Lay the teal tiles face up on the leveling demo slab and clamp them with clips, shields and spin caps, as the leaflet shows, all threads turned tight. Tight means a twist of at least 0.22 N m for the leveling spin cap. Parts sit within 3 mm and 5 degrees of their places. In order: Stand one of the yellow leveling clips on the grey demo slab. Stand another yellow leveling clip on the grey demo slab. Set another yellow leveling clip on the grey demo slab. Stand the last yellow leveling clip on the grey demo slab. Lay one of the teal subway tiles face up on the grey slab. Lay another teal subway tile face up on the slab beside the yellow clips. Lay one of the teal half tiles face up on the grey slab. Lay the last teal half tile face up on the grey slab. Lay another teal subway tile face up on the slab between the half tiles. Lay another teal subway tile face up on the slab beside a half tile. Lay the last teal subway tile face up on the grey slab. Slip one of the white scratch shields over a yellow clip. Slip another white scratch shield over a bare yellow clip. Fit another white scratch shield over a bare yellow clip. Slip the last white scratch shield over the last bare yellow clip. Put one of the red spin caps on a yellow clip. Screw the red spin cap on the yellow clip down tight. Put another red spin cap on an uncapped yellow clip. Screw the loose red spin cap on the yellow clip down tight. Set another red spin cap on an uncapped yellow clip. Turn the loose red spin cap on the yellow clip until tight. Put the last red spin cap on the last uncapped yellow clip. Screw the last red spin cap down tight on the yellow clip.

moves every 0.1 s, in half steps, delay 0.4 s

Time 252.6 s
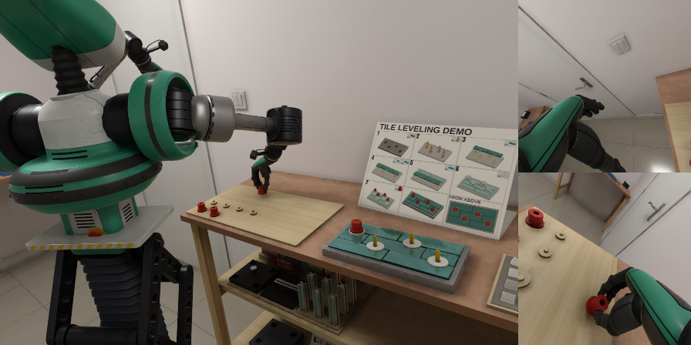C519 R490631573500600501437500578019t515530624i524566625m506561625r490540560l479540554e512554478 L408533585500600500481500402096t515512623i521394624m504394625r487393622l472396602e338534535

R500470500l500501499
R502444498500498500500i499489497r499501499
R511426485500488500500t502518495r500502499
R523426471498476500500
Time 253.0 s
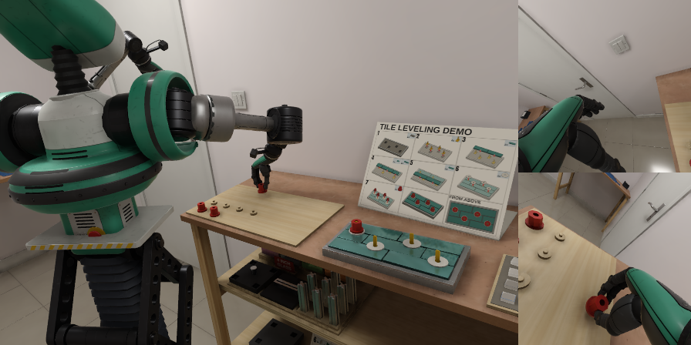C519 R490630573500600501437500578018t515530624i524566625m506560625r491541557l479541552e512553478 L408533585500600500481500402096t515512623i521394624m504394625r487393622l472396602e338534535

R540448453498462500500t502519493i498488496m500492496
R551476441498450500500t502520493
R556494434496442501500
R556498432496440501500
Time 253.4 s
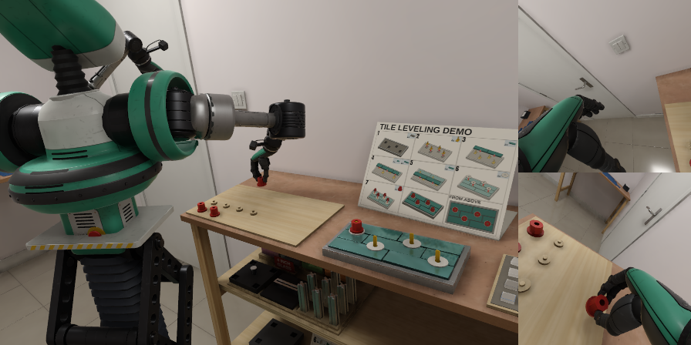C519 R491621572500600501435500576018t515530624i524565625m506560625r490542556l478542551e514549476 L407533585500600500481500402096t515512623i521394624m504394625r487393622l472396602e338534535

R557500429496440501500
R559500427498440500500
R556498425498440500500
R556500424496440501500
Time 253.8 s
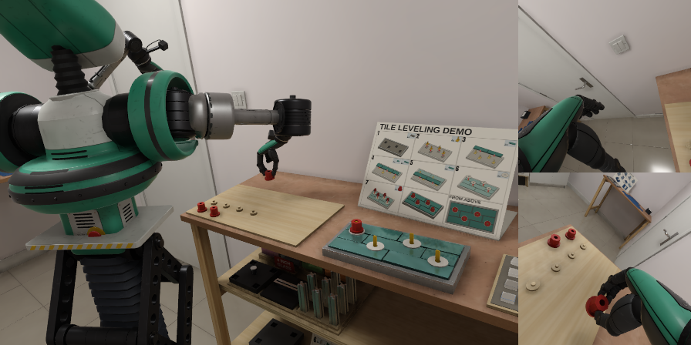C519 R500614561501600500414501551018t514530624i524565625m506560625r490543556l478542551e517547472 L408533585501600500481500402096t515512623i521394624m504394625r487393622l472396602e338534535

R558500421496440499500
R559500419498440498500
R558500415498440500500
R558500413498440500500
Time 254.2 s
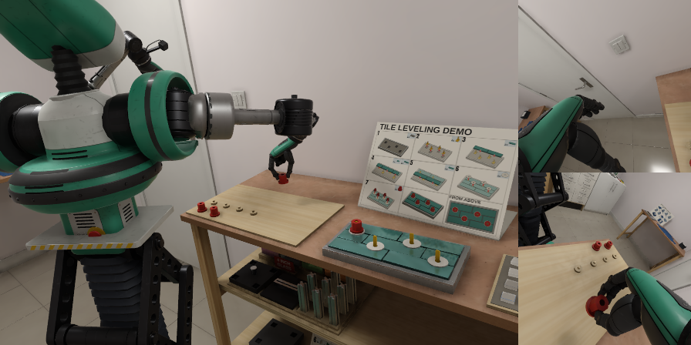C519 R511614547501600499401501512018t514530624i524565625m506560625r490543556l478542551e518547470 L407533585501600500481500402096t515512623i521394624m504394625r487393622l472396602e338534535

R558502411498440500500
R558502411500440500500
R557502409498440500500
R555502407498440498500
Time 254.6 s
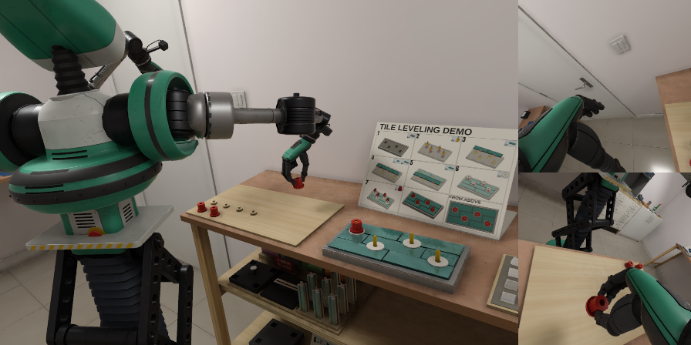C519 R523613531502600498404501471018t514530624i524565625m506560625r490543556l478542551e519545467 L408533585500600500481500402096t515512623i521394624m504394625r487393622l472396602e338534535

R553502406498440498500
R552502404498440498500
R549502400498442500500
R545502399496442499500
